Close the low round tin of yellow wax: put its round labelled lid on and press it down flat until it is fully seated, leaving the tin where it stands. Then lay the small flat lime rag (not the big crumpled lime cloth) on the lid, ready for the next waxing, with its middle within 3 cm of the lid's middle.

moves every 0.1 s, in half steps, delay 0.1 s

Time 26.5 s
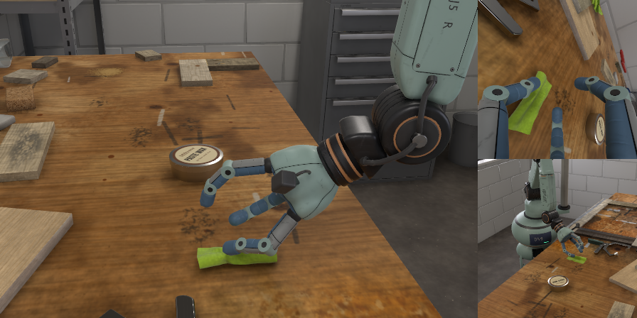C526 R499587382420559509480459589058t500463647i532519647m468518647e564464366

hold
R501514502500488500500
R502528503500474500500
R502530503500476500500
R503524501500484500500
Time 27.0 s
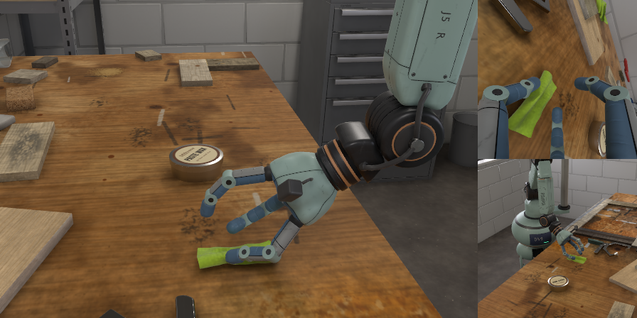C526 R499591382419559499470459586058t500463647i532519647m468518647e562467371

R502522499500490500500
R500518500t500506500i496497500m505497500
R501512502
R503508501t500505500i496497500m505497500
Rt500505500i496497500m505497500
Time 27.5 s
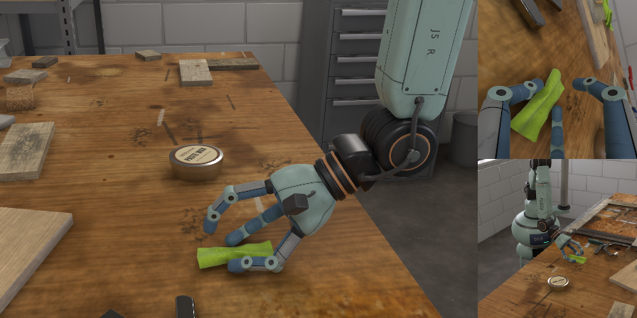C526 R499595382419559494464460584048t500469647i529517647m472516647e560472375

R503506501t500505500i496498500m505497500
Rt500505500i496498500m505497500
R503504501t500504500i496498500m505497500
R503504501t500504500i496498500m505497500
R503506501t500504501i496498500m505497500
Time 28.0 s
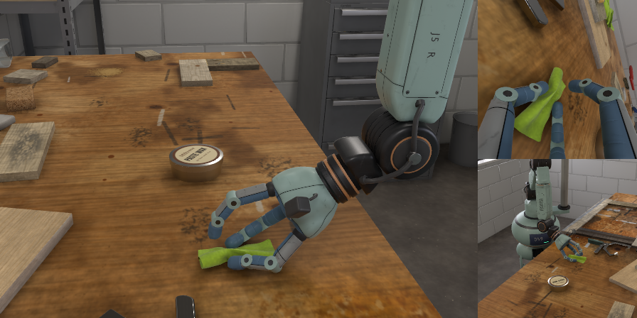C526 R500596382419559494464460584033t500477646i523513647m479512647e560473376

Rt500504501i496498500m505497500
R501504502t500504501i496498500m505497500
R501506502t500504500i496497500m505497500
R501506502t500505500i496497500m505497500
Rt500504500i496497500m505497499
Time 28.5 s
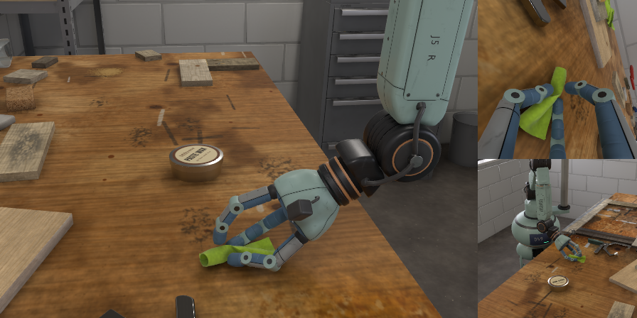C526 R500597382419559494464460584018t500485646i518510647m487509647e560474377

R501504502t500503501i496498500m505496500
R503504501t500504501i495498500m504496500
R503506501t500504501i495498500m504497500
Rt500505500i495497500m505496499
R501506502t500505500i495497500m506495499
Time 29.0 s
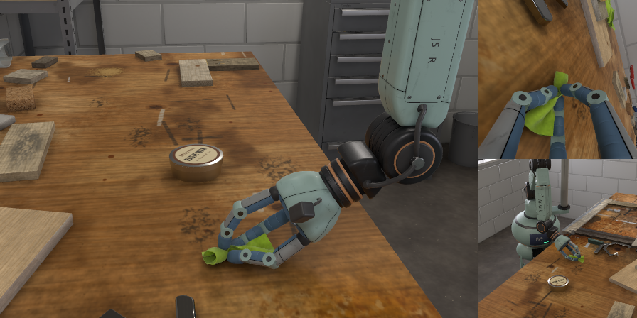C526 R501598382419559494465459584006t500492647i512507647m492507648e560474377

Rt500501500i495497500m502496499
Ri494497499m502496498
Rt500500499i493496499
Ri493496498
Rt500508496i489493493m512490493
